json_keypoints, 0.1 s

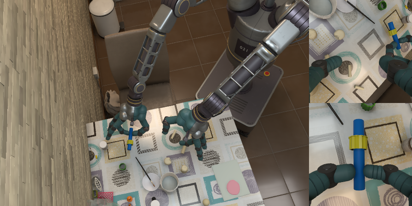R 990 -325 75, 49 8 -87, 49 -85 20, 13, tips 0 -24 208, 37 124 232, 0 17 210, -37 124 233. L 922 -60 259, 34 -36 -87, 7 -91 41, 75, tips 0 53 232, 37 -164 207, 0 -50 235, -37 -164 207. Camera 1368 235 1669, -35 -31 -89, -55 83 -7
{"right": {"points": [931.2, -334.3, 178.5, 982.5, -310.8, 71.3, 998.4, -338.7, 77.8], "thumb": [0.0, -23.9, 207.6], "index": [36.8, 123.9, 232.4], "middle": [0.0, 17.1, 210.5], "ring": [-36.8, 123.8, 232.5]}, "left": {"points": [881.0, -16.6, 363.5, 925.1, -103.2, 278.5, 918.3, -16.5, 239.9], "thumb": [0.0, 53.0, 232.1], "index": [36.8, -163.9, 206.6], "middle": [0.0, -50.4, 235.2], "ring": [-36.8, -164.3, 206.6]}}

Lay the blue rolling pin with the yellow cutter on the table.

{"right": {"points": [932.2, -332.8, 135.4, 988.3, -316.8, 30.0, 997.7, -333.8, 34.4], "thumb": [0.0, -7.1, 197.7], "index": [36.9, 124.8, 232.5], "middle": [0.0, -9.9, 192.5], "ring": [-36.9, 124.8, 232.5]}, "left": {"points": [873.6, -24.8, 362.6, 920.7, -101.9, 270.3, 916.9, -10.7, 241.7], "thumb": [0.0, 53.8, 232.1], "middle": [0.0, -50.5, 235.1], "ring": [-36.9, -164.3, 205.6]}}
